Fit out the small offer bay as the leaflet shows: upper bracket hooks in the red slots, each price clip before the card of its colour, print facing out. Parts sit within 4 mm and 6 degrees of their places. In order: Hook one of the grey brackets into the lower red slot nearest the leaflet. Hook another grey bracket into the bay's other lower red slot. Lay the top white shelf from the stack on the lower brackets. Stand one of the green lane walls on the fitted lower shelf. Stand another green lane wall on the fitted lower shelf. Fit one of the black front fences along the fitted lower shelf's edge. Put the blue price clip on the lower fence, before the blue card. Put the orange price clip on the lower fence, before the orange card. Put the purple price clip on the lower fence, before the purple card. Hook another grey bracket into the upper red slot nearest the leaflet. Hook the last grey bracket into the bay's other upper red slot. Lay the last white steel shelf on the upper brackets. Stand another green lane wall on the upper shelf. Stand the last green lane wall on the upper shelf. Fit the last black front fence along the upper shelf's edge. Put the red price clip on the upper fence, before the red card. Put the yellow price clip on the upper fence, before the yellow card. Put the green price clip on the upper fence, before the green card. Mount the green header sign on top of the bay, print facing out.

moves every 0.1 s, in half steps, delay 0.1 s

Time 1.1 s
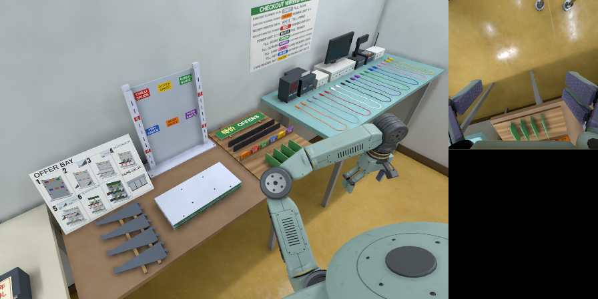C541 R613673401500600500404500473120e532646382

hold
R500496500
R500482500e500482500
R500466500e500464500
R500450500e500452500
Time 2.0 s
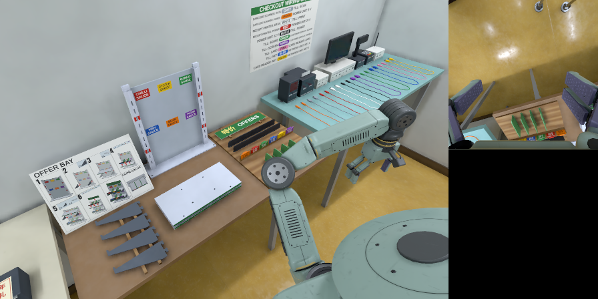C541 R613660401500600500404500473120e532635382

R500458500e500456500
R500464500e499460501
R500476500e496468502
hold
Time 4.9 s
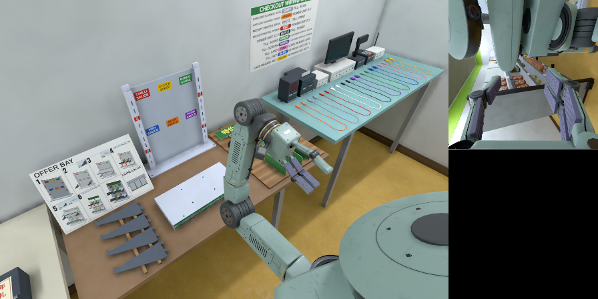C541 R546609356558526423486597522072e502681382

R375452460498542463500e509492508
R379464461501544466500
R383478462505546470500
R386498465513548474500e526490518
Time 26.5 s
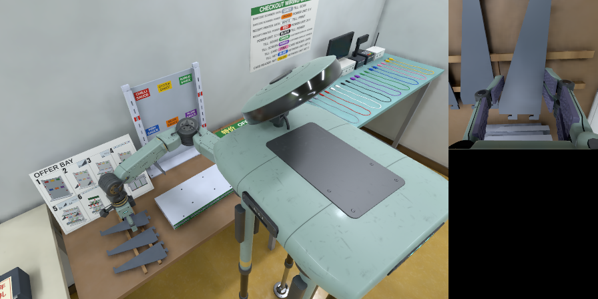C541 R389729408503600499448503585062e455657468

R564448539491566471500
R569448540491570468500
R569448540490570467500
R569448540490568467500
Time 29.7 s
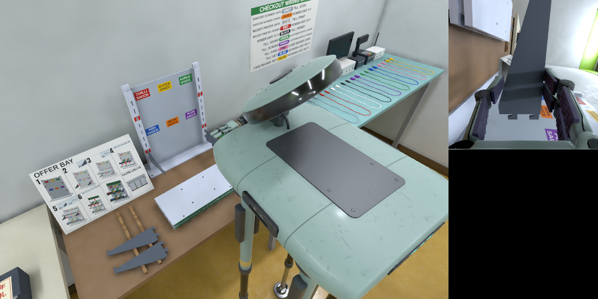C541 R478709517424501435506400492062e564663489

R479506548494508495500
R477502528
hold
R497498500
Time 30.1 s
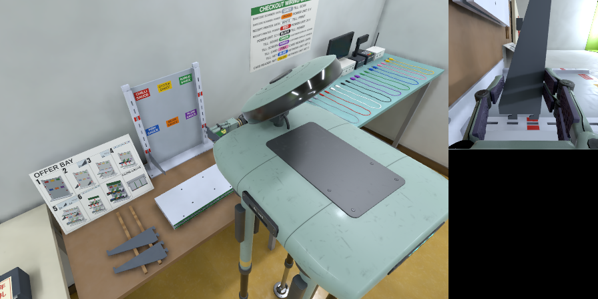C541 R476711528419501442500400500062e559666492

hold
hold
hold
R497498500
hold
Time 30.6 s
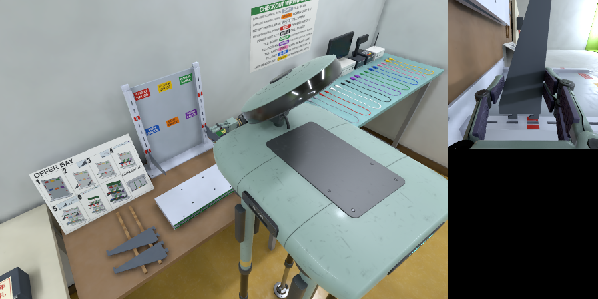C541 R476711528419501442500400499062e559666492

hold
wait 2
R499502504497500500500
R496502507
R493504510499500499500
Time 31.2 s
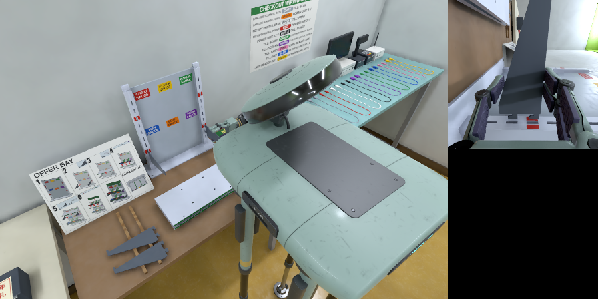C541 R475711528419500442500400500062e558667492

R493502510
R493500510
R493498510
R492498512
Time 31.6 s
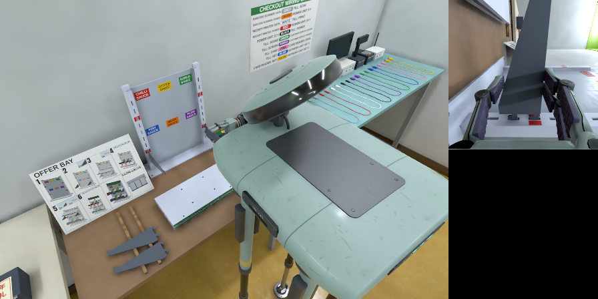C541 R474712530419501441499400500062e556668493

R493500510
R493500510
R495504506
R499508501
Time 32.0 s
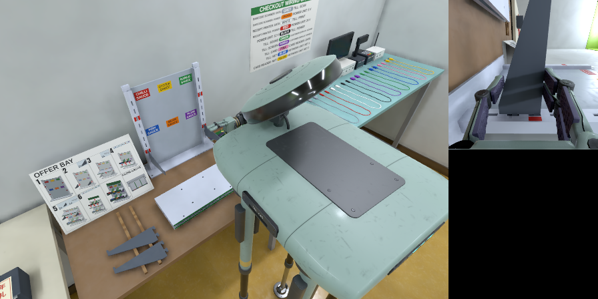C541 R473712532419501441499400500062e554670494

R500512500
R500512500
R500512500
R500508500
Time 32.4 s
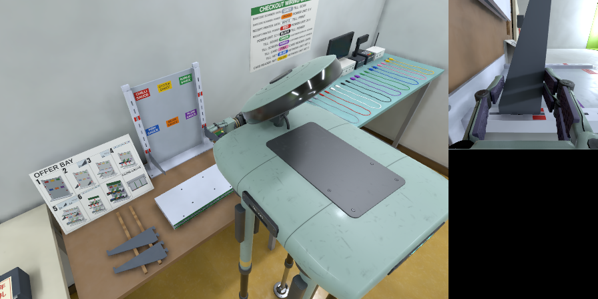C541 R472714533419501442499400500062e553671495

hold
hold
R501504501499500499512
hold
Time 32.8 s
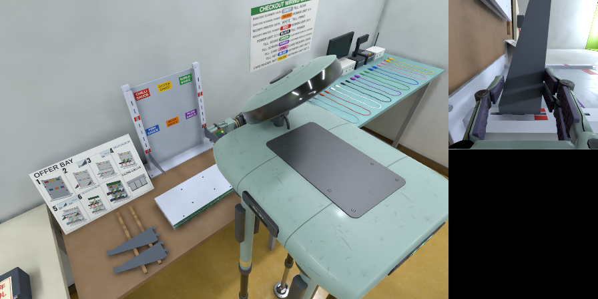C541 R472714533419500442500400500062e553672495

R503504503
R507500504
R526496516
R547484526e511514497
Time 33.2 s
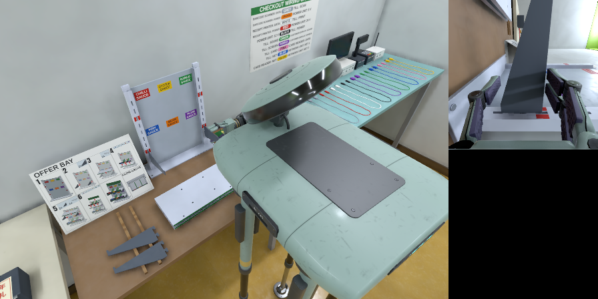C541 R473715533419500442499400500074e553673495

R552448514
R545412492504498501526
R530398476516494506500
R516416474529488513500
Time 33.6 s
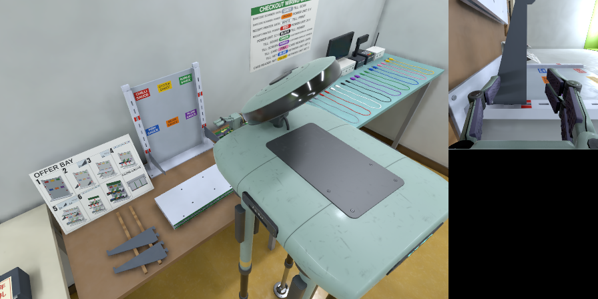C541 R482705536419501441500400499075e558669493

R500440476545482519500
R487460478558478522500
R478470477565478526500
R470478473567480528500e498464496
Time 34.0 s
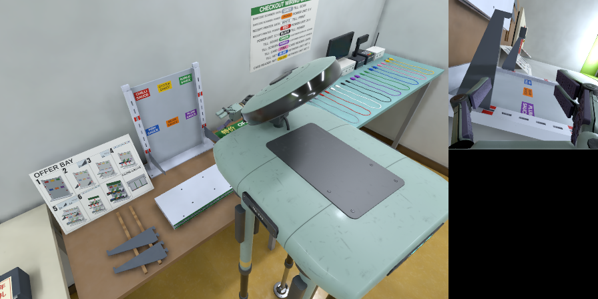C541 R483692530425510435513405471100e561659490

R463488472565482529500e504462490
R459494471565484529500e512470487
R456498471567484530500e518476483
R454496470567484530500
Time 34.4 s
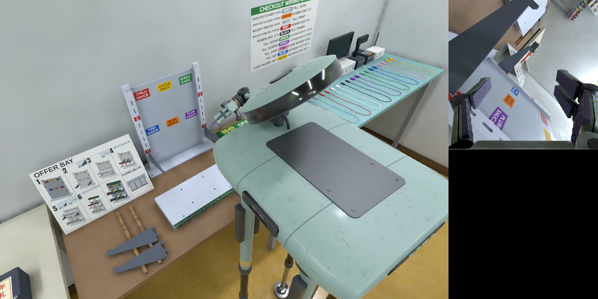C541 R476689525430527434536433435100e561652488

R454496470567486530500
R454496470567486530500
R456496471567486530500
R456496471564486528500
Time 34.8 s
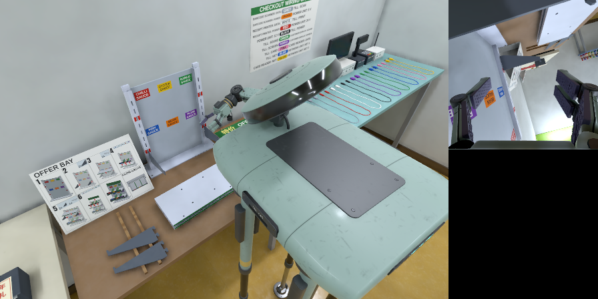C541 R467688518429541442554479419100e566648485

R463498475554490524500
R475498483538492518500
R488498492519496509500
R497500497506500503500
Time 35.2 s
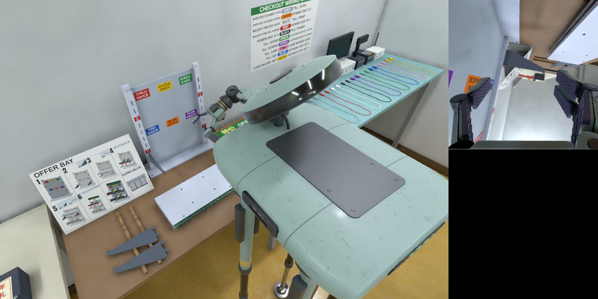C541 R459687513426549454561520423100e571647481

R500500500
R500500500
hold
B499502499
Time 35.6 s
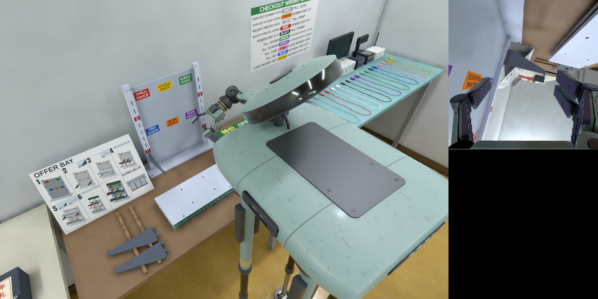C541 R459687513425549455561523424100e572647481

B495506496
B490511492
B486515489
B482519486
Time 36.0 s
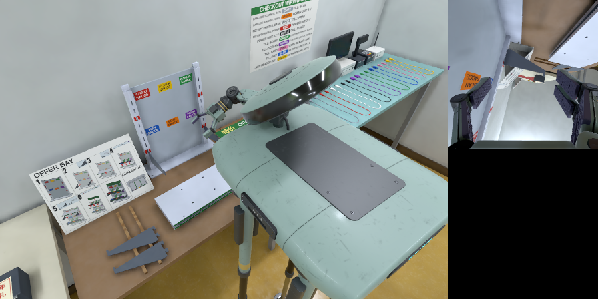C541 R459687512425549456560523423100e572647478

B479523484
B475527481
B472531479
B469535476
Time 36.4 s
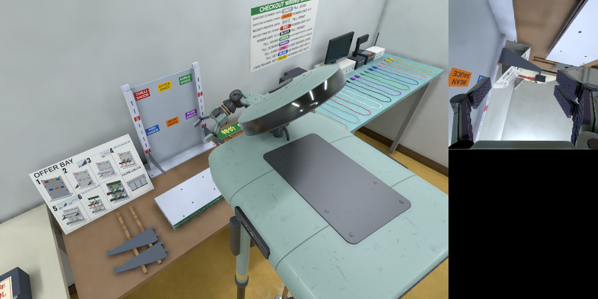C541 R463687504423549459557523421100e574647465

B467538473
B465540471
B462543470
B460545469
